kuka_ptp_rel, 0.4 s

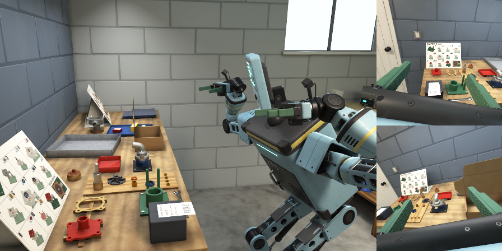R joints 25 73 93 139 -86 83 34, 319 -418 346, 99 11 -7, 11 -99 -4, 110. L joints 59 98 38 138 -99 60 41, 409 307 378, 97 -23 -7, -24 -95 -20, 110. Torso joints 267. Base. Camera 914 1088 578, -30 -92 -26, -95 31 1

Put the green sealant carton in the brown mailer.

R: PTP_REL {A1 0.01, A2 0.04, A3 0.02, A4 0.02, A5 0.01, A6 0.02, A7 0.05}
L: PTP_REL {A1 0.04, A2 -0.08, A3 0.00, A4 0.00, A5 0.02, A6 0.06, A7 -0.06}
SET_base({forward 11.9, left -66.2, turn_left -1.11})
